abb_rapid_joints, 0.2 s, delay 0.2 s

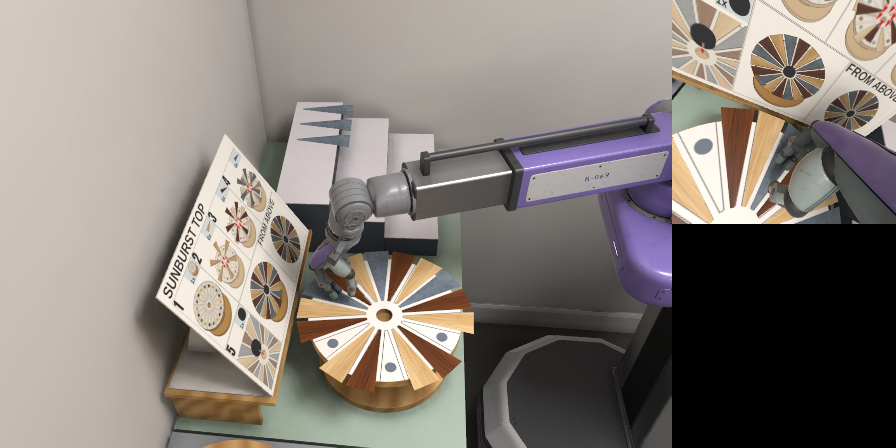R joints -19 89 151 -8 -80 40, 670 212 156, -39 15 -91, 85 -32 -42, 22, tips 15 29 122, 24 66 123, 7 66 123, -9 31 79, -18 32 70. Torso joints 691. Base. Camera 544 1002 1109, 12 -71 -69, -99 -12 -4
MoveAbsJ [-18.8,89.5,151.0,-7.8,-80.0,39.9], vmax, fine, tool0;
g_MoveTo 22.4;
Set_thumb [15.3,28.9,121.8];
Set_index [23.6,66.4,123.0];
Set_middle [6.7,66.2,123.2];
Set_ring [-8.7,31.3,78.5];
Set_little [-18.3,31.8,70.1];
Set_torso [691.0];
Set_base [0.0,0.0,0.0];

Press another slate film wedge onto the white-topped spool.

MoveAbsJ [-18.1,89.3,159.2,-7.7,-79.7,39.3], vmax, fine, tool0;
Set_thumb [15.4,28.7,121.9];
Set_index [24.1,65.9,122.6];
Set_middle [6.8,66.4,122.5];
Set_ring [-8.7,31.2,78.3];
Set_little [-18.1,32.0,70.4];
Set_base [0.1,0.0,0.0];
